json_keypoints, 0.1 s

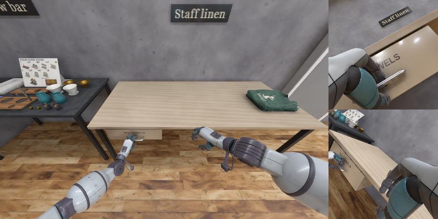R 553 -190 919, 31 19 -93, 79 49 36, 32, tips 21 32 153, 30 84 154, 6 84 154. L 741 250 664, 82 -17 -54, -53 11 -84, 15, tips 21 -39 153, 30 -77 155, 6 -73 152. Base. Head 0 40. Camera 198 0 1456, 77 0 -64, 0 -100 0
{"right": {"points": [515.6, -213.0, 1030.5, 532.2, -202.7, 909.3, 573.0, -177.1, 928.1], "thumb": [21.1, 32.1, 153.2], "index": [29.9, 84.4, 154.4], "middle": [5.8, 84.0, 154.4]}, "left": {"points": [642.2, 270.5, 729.1, 732.0, 251.7, 649.8, 750.3, 247.8, 679.0], "thumb": [20.9, -39.4, 153.0], "index": [29.7, -76.5, 154.6], "middle": [6.0, -72.5, 152.4]}, "base": [0.0, 0.0, 0.000], "head": [0.001, 0.699]}

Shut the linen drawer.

{"right": {"points": [516.1, -213.2, 1030.1, 532.6, -202.9, 908.9, 573.6, -177.2, 927.8], "thumb": [21.3, 31.9, 153.2]}, "left": {"points": [647.9, 270.6, 731.9, 734.0, 252.1, 646.9, 759.1, 246.7, 686.8], "thumb": [20.9, -37.4, 153.0], "index": [29.7, -78.5, 154.6], "middle": [6.0, -94.5, 157.4]}, "base": [0.1, 0.0, 0.000]}
